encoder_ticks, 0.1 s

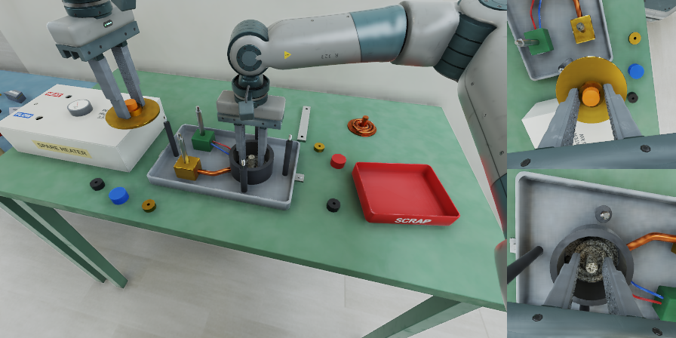R joints 102 25 -98 107 -81 84 -79, 557 -66 855, 0 0 -100, 36 93 0, 33. L joints 127 31 -116 96 120 -82 119, 602 175 998, 0 0 -100, -89 45 0, 37. Torso joints 555. Camera 135 -11 1280, 67 -10 -73, -14 -99 0
3206,2331,929,3260,1128,3004,1152,33,3491,2403,726,3143,3417,1111,3399,37,555

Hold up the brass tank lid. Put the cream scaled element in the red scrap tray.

3206,2330,929,3259,1128,3004,1152,0,3491,2403,726,3143,3417,1110,3399,27,555
